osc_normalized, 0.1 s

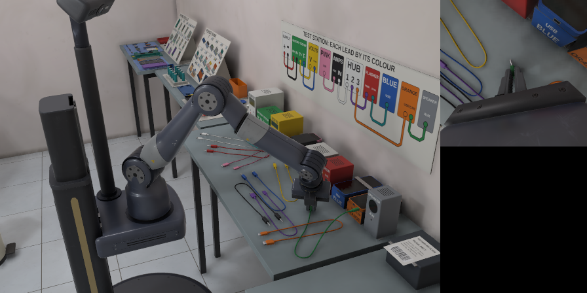R 538 -251 815, 24 34 -91, 82 -57 0, 8. Base. Camera -89 -1303 1638, 27 85 -45, 95 -32 -4

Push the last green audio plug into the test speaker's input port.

[0.000, 0.000, 0.025, 0.000, 0.000, 0.000, 1.00, 0.000, 0.000, 0.000]
